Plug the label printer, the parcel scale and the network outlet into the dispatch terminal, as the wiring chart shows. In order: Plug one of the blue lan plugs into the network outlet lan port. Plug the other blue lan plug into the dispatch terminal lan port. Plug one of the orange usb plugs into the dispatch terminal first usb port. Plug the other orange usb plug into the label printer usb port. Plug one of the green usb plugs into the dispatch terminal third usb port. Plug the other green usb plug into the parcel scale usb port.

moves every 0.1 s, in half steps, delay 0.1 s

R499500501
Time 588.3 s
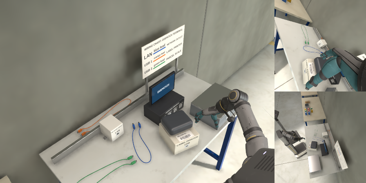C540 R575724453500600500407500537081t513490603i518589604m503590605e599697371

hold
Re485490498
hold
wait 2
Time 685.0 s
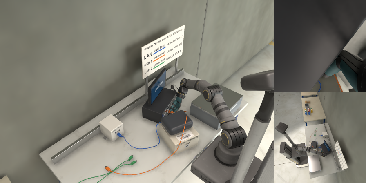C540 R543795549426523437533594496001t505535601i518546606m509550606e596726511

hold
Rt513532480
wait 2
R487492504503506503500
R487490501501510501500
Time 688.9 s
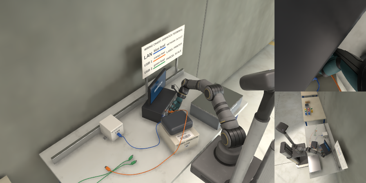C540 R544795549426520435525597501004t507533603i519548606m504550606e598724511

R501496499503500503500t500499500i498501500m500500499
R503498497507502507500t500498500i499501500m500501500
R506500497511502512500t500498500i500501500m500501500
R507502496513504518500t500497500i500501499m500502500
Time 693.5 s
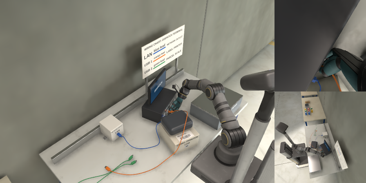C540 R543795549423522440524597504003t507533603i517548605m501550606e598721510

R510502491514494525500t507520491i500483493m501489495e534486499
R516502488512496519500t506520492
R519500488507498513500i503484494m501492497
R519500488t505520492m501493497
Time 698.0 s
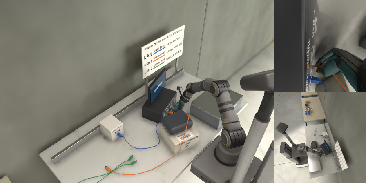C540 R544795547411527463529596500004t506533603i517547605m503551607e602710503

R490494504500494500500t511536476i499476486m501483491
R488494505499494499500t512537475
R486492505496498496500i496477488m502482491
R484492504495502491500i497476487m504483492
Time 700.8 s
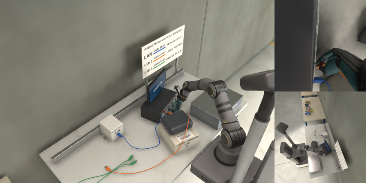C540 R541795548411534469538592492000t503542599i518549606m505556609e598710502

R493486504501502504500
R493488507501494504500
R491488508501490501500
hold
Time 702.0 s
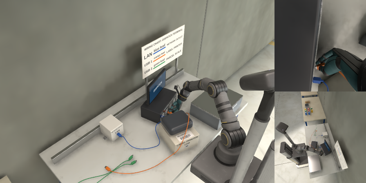C540 R542794549413531462534594497000t504540600i518545605m500555608e599712503

R501494499501498501500t509513494i498487494m504483492
Rt507512494i498487494
R500496500t506512495m501484493
Ri499487495m500485494
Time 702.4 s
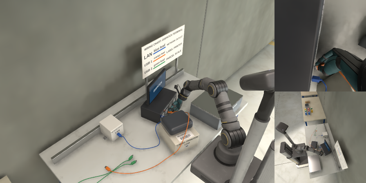C540 R542794548413530461534594498000t506539600i518547605m504554608e599711503

Ri498488495
Rt505513495
hold
Ri500488495
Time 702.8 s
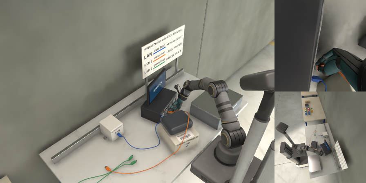C540 R542793548413530461533594499000t505539601i517547606m502554608e599711503

Rt504510496i500491496m502489495
R500498500500498503500t501503499i500497499m501496499
R500500500503492506500t500499500i499501500m499500500
R503502497504482513500t500498500i499501500m499501500
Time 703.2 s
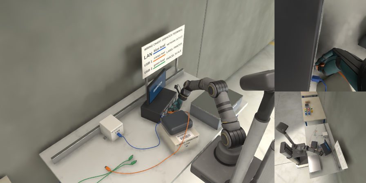C540 R542793548413530461533594499000t505539601i518547606m503555609e599711503

R507506496506472519500t501498500i499502500m500501499
R510508496507464526500t501498500i499503500m500502499
R512510495509460527500t502493501i500507500m500504499
R509506498507468523500t504491502m501500498
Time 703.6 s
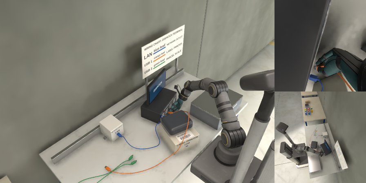C540 R543794547417523449523597506005t505536601i517550606m502558608e602715507

R506504497t506492503i501503500m501497498
Rt505495502m501495498
Rt504497502
Rt502498501
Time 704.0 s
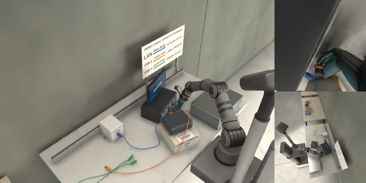C540 R544794547422518441514598510015t510527604i518554606m503556606e603717508

hold
Rt501499500
Rt501503500i500496500m500497500
R500500500t501506500i500493500m500494500
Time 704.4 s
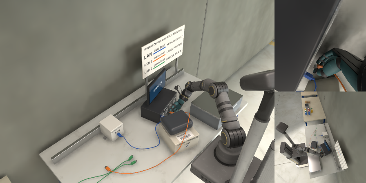C540 R544794547422518440514598510016t512525605i518554606m503555606e603718508

R500502500
Rt500506499i500493499m500493499
Rt500500499i500493499m500498499
Rt500508497i500495498m501497498
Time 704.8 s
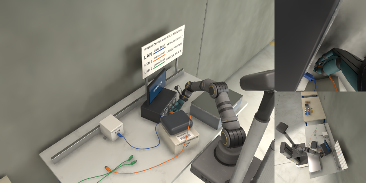C540 R544795547422518441514598510006t513529605i518547606m503549606e603718508

Rt501516494i499492496m501496497
Rt503524491i499489495m501494497
Rt503522491m500493497
Rt502520492i499489495m500492497
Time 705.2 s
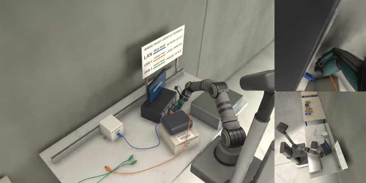C540 R544795547422518441514598510003t513531604i518545605m504549605e603718508

Rt501514495i498492497m500493497
Rt500511496i498494497
hold
Ri500493497
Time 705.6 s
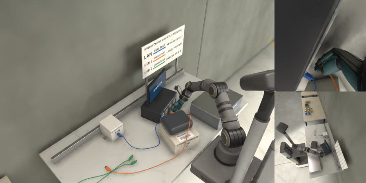C540 R544795547422518441514598510002t514533604i517545605m503549605e603718508

Rt501514494i500491496m500493497
R499500501499500499500t502523489i499486493m501490495
R494500503496500496500t502527486i498483491m501488494
R491498505493502490500
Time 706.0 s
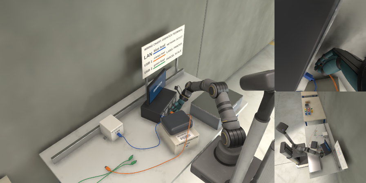C540 R544795547422518440515598510000t513534603i520543604m504549605e602718509

R488496505492504485500t502520489i497489494m500487493
R488494505491506484500t504521488m500487494
R488496505492506485500t504518490i498491495
R488498505493506490500t504513494i499494497m502489495
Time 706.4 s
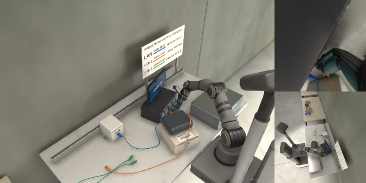C540 R542795547422520441521598506000t511540601i517538602m502551606e600719509

R487498504497506494500
R490498504499506499500t504511495i499495498
R493498504t506515492i500492496m501487494
R496500504500500500500t507517491i500490495m500488495
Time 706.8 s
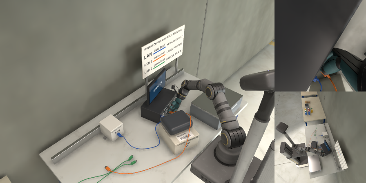C540 R541794548421522443525597503000t509540601i516539603m504550606e599719508

R497500506500496500500t507520489i500488493m500487494
Rt508523486i500486492m501486493
Rt508525484i499484490m502484492
Rt508526481i499482488m502483490
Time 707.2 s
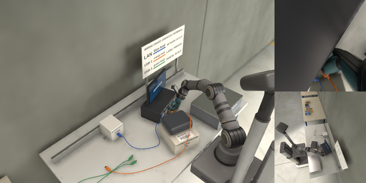C540 R541795548422522442525597503000t510543600i517538602m504550606e598720509

Rt508525482m499481489
Rt508524483m498479488
Rm503482491
hold
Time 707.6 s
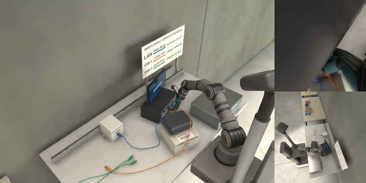C540 R541795548422522442525597503000t510547598i517537602m502550606e598721509

hold
R504496499
R512498492t506517489i499486492m502484492
R520492487t506514492i499489494m502486493
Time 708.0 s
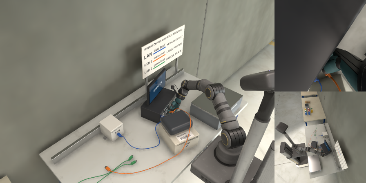C540 R541795548422522442525597503000t510547598i517537602m502550607e598720509

R526480481t505510495i499492496m502487494
R526462481501502499500t504507497i500496498m501489495
R526438481506504497500t504506497
R539410475513508496500
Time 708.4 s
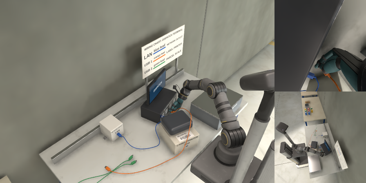C540 R544792546421523443525597504000t512546599i519536602m503550607e601714505

R555388463523514495500i498497499
R580378448534522493500t502507497
R598380435544530492500
R611392431550534487500
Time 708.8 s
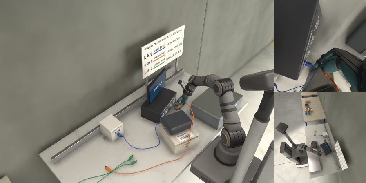C540 R553775540417531453528595514000t512546599i519537603m503549607e607695487

R612410433555536483500i498494497
R606428444555538474500
R598444456554538470500
R588456471551538464500t502506497i497496498
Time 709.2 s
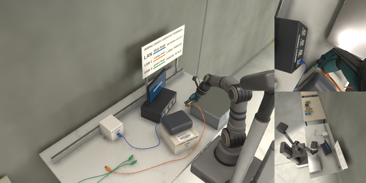C540 R570762531415549482542585533000t513546599i520536602m503549607e613686454

R580464484547540460500e496516357
R571472497544540457500
R563480507542542454500
R559492520538542449500i499494497
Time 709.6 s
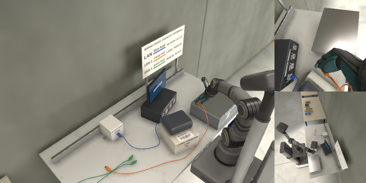C540 R581757529424564510562567541000t511546599i518537603m503550607e614688437

R555500528536542448500
R558512539532542446500
R563520548529542446500
R575532556522542447500
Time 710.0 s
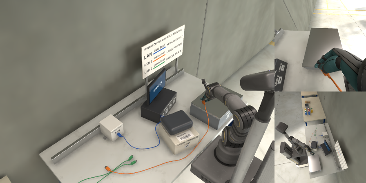C540 R593757534453577542587536533000t511546599i518537603m503550607e602691430

R588540561518542451500
R587550556513536458500
R579558547510530466500
R555560531507520478500
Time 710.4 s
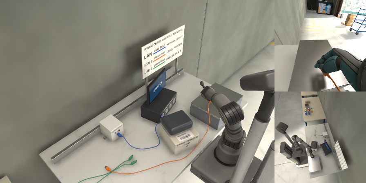C540 R605763543481581556598511517000t511546599i518537603m503550607e592691439

R533558518506514486500
R515542511
hold
hold
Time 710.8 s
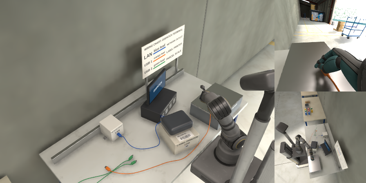C540 R613771547495580560600501508000t511546599i518537603m503550607e583694448

R501502501
hold
hold
Rt502503499i499497499m501494498
Rt500499500i500499500m500499500
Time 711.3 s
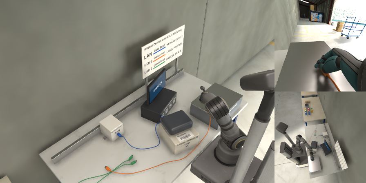C540 R613773547495580560600500508000t511546599i518537603m503550607e582694449

Ri500501500m500501500
Rt501498500i500502499m500502499
Rt501498500m500502499
Rt501497500i500504500m500502499
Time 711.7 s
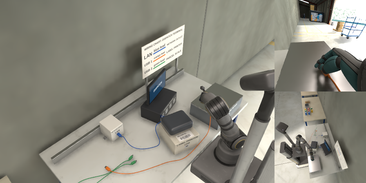C540 R613772547495580560600500508000t510545599i518538602m503552607e582694449

Rt501486504i501513503m501506499
Rt502477505i501520503m501511498
Rt502474506i501522504m501513498
Rt502481503i500515501m500507499
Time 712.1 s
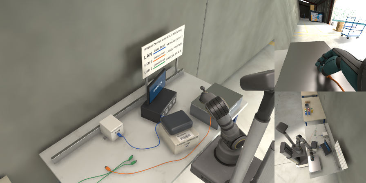C540 R613773547495580560600500508013t511530602i518552604m503561606e582694449

Rt501489501m500501500
Ri499504500
hold
hold
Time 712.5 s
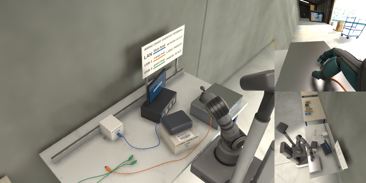C540 R613773547495580560600500508034t512516604i518563605m503564605e582694449

Rt501499500
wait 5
R501498501
R501494501
R500484500
R499474501
